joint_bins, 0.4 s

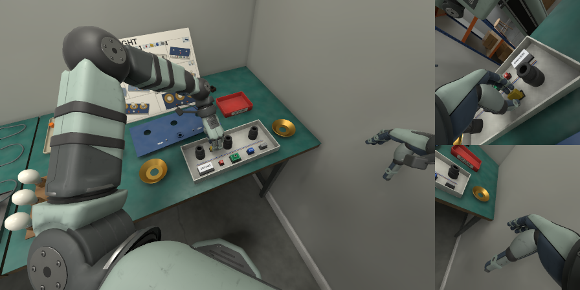R joints 163 -12 -34 121 -42 -12 -15, 469 -254 192, 0 0 -100, 97 23 0, 81, tips 13 -10 103, 18 89 104, 3 90 105, -11 90 102. L joints 127 22 14 90 -6 -64 -125, 459 184 33, 1 -1 -100, 61 80 0, 22, tips 13 -22 105, 20 -56 105, 5 -57 105, -9 -34 55. Torso joints 622. Base. Head 22 54. Camera 121 28 546, 54 22 -81, 37 -93 0

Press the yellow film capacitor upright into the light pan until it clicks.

128 128 128 128 128 128 128 255 128 128 128 128 128 128 128 128 128 128 128 128 127 128 128 128 128 129 129 68 128 128 128 128 128 128 128 128 128 128 128 128 128 128 128 128 128 128
